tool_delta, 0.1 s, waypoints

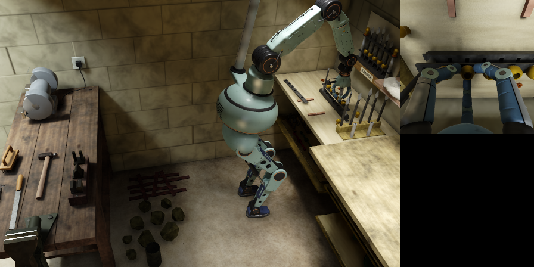R 814 1180 1839, 7 100 2, 32 -4 95, 28, tips 0 -22 147, 19 11 146, -19 11 147. Base. Camera 1963, 0 62 79, 100 0 0

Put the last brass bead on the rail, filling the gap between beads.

R500501499500500500506t500496500i502501500m497502500 B500501500
